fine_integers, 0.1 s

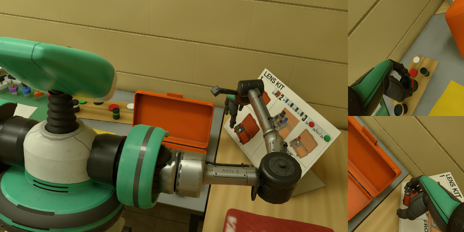R 515 -386 187, 0 0 -100, 97 26 0, 60, tips 15 9 125, 21 84 125, 4 84 125, -12 85 122, -27 87 109. L 600 150 135, -1 0 -100, -90 43 1, 32, tips 15 -23 124, 24 -67 125, 6 -73 125, -10 -42 56, -22 -41 51. Base. Camera -520 -369 950, 78 14 -60, 22 -98 5
51488,-38638,18685,-19091,-24914,-2,6002,1512,929,12461,2083,8418,12540,397,8446,12516,-1228,8482,12159,-2739,8672,10935,60003,15007,13451,16767,-26538,-109,3193,1518,-2331,12380,2419,-6737,12458,617,-7311,12498,-1027,-4197,5608,-2171,-4147,5096,0,0,0

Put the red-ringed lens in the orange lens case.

51505,-38648,18667,-19090,-24915,-1,6030,1518,932,12465,2079,8438,12540,398,8466,12519,-1231,8462,12158,-2794,8685,10873,56102,11007,13434,16722,-26510,-147,1725,1710,-5212,11486,2217,-5634,12147,591,-5663,11903,-1070,-4351,5551,-2105,-4072,5155,-6,4,2
